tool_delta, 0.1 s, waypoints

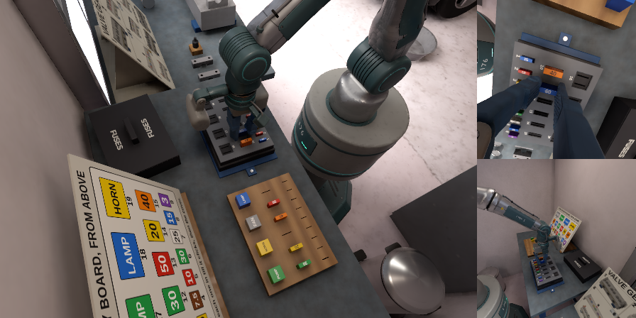R 37 601 406, 0 100 0, -92 0 -39, 28. Camera 1524, 6 88 48, 100 -7 0

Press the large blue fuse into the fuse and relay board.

R500501502499499500489
